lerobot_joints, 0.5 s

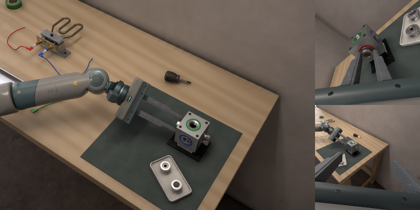R joints -14 58 63 111 -71 87 -25, 440 -562 335, 73 54 -43, 57 -82 -6, 128. L joints 50 13 -59 72 -76 40 -99, 696 -171 65, 15 -94 -30, -80 6 -60, 29. Torso joints 725. Camera 125 -377 906, 56 26 -78, 48 -87 5
{"right_j1.pos": -13.8, "right_j2.pos": 58.0, "right_j3.pos": 63.2, "right_j4.pos": 110.6, "right_j5.pos": -70.6, "right_j6.pos": 87.4, "right_j7.pos": -25.2, "right_grip.pos": 100, "left_j1.pos": 50.4, "left_j2.pos": 12.5, "left_j3.pos": -59.0, "left_j4.pos": 72.2, "left_j5.pos": -76.4, "left_j6.pos": 39.6, "left_j7.pos": -99.0, "left_grip.pos": 22, "t1.pos": 724.8}

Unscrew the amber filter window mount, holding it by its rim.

{"right_j1.pos": -13.9, "right_j2.pos": 58.0, "right_j3.pos": 63.4, "right_j4.pos": 110.7, "right_j5.pos": -70.6, "right_j6.pos": 87.4, "right_j7.pos": -25.1, "right_grip.pos": 100, "left_j1.pos": 61.5, "left_j2.pos": 3.0, "left_j3.pos": -62.3, "left_j4.pos": 42.4, "left_j5.pos": -57.3, "left_j6.pos": 68.2, "left_j7.pos": -63.9, "left_grip.pos": 0, "t1.pos": 724.9}
